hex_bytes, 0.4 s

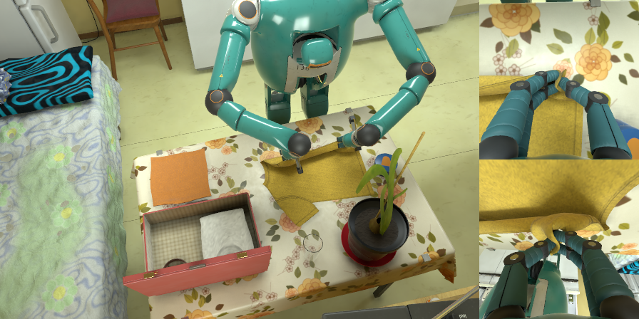R 127 1204 806, -2 89 45, -97 9 -23, 0, tips 0 -13 144, 12 -1 145, -12 0 145. L 346 1240 877, -7 86 51, 99 0 13, 0, tips 0 7 145, 12 -8 147, -12 -6 146. Base. Camera 1290, -4 84 55, 100 5 0

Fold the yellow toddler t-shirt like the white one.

8D180D89B8046EA774FFF8008008008008008008008008007B081583B7F294D812FFF800800800800800800800800800800800800
